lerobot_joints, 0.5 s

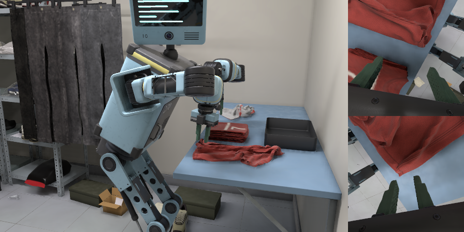R joints 132 35 -109 139 96 -72 25, 293 -119 921, -10 2 -100, 96 -25 -10, 29. L joints 116 27 -77 137 99 -99 31, 293 83 994, 1 -1 -100, -98 -18 -1, 81. Torso joints 412. Base. Camera 567 -1427 1361, -29 93 -25, 96 29 0
{"right_j1.pos": 131.6, "right_j2.pos": 34.9, "right_j3.pos": -108.9, "right_j4.pos": 138.9, "right_j5.pos": 96.4, "right_j6.pos": -71.7, "right_j7.pos": 24.9, "right_grip.pos": 26, "left_j1.pos": 115.7, "left_j2.pos": 27.2, "left_j3.pos": -76.7, "left_j4.pos": 137.2, "left_j5.pos": 98.9, "left_j6.pos": -98.9, "left_j7.pos": 30.8, "left_grip.pos": 74, "t1.pos": 411.7, "forward.pos": 0.0, "left.pos": 0.0, "turn_left.pos": 0.0}

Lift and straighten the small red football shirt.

{"right_j1.pos": 126.5, "right_j2.pos": 32.6, "right_j3.pos": -112.1, "right_j4.pos": 139.3, "right_j5.pos": 90.3, "right_j6.pos": -70.6, "right_j7.pos": 17.9, "right_grip.pos": 21, "left_j1.pos": 115.7, "left_j2.pos": 27.2, "left_j3.pos": -76.7, "left_j4.pos": 137.2, "left_j5.pos": 98.9, "left_j6.pos": -98.9, "left_j7.pos": 30.8, "left_grip.pos": 74, "t1.pos": 411.7, "forward.pos": -0.1, "left.pos": 0.0, "turn_left.pos": 0.0}
